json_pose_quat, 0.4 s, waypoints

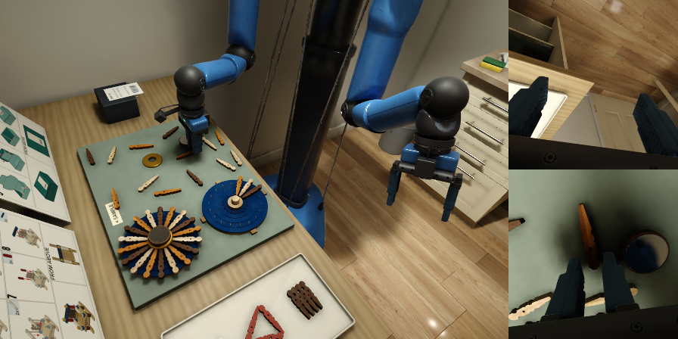R 387 -137 47, 0 0 -100, -31 -95 0, 23. L 325 461 201, 29 29 -91, -4 96 29, 94. Base. Camera 873 402 693, -59 -38 -72, -61 79 8
{"right": {"position": [0.387, -0.137, 0.047], "rotation": [0.001, -0.987, 0.158, 0.001], "gripper": 0.023}, "left": {"position": [0.325, 0.461, 0.201], "rotation": [0.146, 0.001, 0.978, 0.147], "gripper": 0.094}, "base": [0.000, 0.000, 0.000]}

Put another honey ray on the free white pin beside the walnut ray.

{"right": {"position": [0.386, -0.137, 0.033], "rotation": [0.001, -0.988, 0.154, 0.001]}}
